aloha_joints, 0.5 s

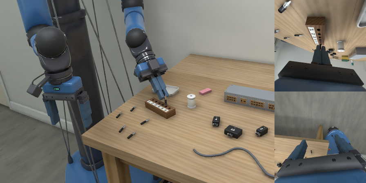R joints 20 -2 110 0 -106 -138, 405 -333 110, 4 -1 -100, -88 -47 -3, 94. L joints -41 -10 98 -24 -48 32, 449 -14 61, 68 -20 -71, 31 95 3, 5. Torso joints 770. Camera 1086 -644 539, -69 57 -45, 67 73 -12
[-0.709, -0.182, 1.707, -0.410, -0.830, 0.554, 0.05, 0.348, -0.040, 1.926, 0.002, -1.845, -2.404, 1.00, 0.770]

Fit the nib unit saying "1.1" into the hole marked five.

[-0.711, -0.180, 1.691, -0.417, -0.819, 0.565, 0.00, 0.348, -0.040, 1.925, 0.002, -1.845, -2.404, 1.00, 0.770]
